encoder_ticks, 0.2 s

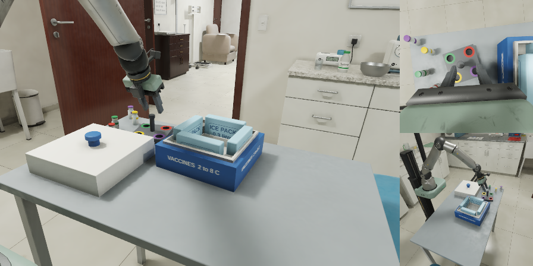R joints -7 33 4 97 -17 26 25, 668 93 911, 43 -1 -90, -2 -100 0, 47. Torso joints 467. Camera -23 -378 1190, 84 37 -40, 41 -91 3
1965,2427,2093,3147,1860,2343,2328,47,467

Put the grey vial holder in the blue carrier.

1943,2437,2083,3138,1852,2338,2344,47,467
